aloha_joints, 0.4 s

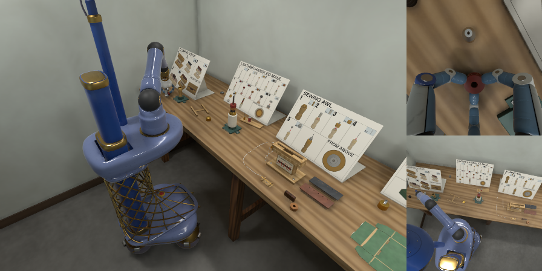R joints -53 58 4 75 -6 32 125, 414 526 805, 15 22 -96, 43 -89 -14, 30, tips 0 -23 131, 20 11 132, -20 11 132. Torso joints 534. Base. Camera -330 -1023 1659, 45 66 -60, 81 -58 -3
[-0.933, 1.017, 0.075, 1.303, -0.111, 0.559, 2.184, 0.21, 0.000, -0.023, 0.131, 0.020, 0.011, 0.132, -0.020, 0.011, 0.132, 0.534, 0.000, 0.000, 0.000]

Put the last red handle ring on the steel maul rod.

[-0.932, 0.970, 0.076, 1.313, -0.105, 0.594, 2.180, 0.11, 0.000, -0.018, 0.128, 0.011, 0.006, 0.127, -0.011, 0.006, 0.127, 0.534, 0.000, 0.000, 0.000]
